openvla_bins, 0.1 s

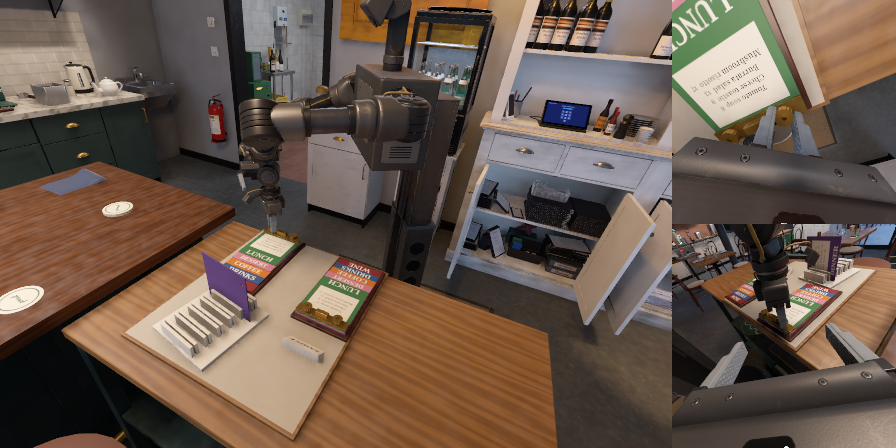R -291 -146 1235, 33 77 -54, -91 12 -39, 110. L -230 9 1166, -5 85 53, -42 -50 76, 23. Base. Camera 1546, 6 -85 -52

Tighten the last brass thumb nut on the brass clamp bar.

128 128 128 128 128 128 255 128 128 128 125 166 152 0 128 128 128
